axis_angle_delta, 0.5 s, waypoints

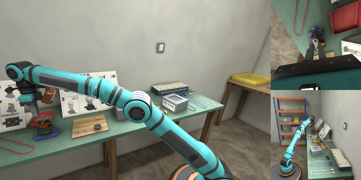R 815 627 146, 0 0 -100, 90 -44 0, 15. Camera 63 644 521, 66 -65 -39, -69 -72 2

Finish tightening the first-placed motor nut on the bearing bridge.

position: -1.0 -2.8 0.4; rotation: 0.00 0.00 1.00 67.2
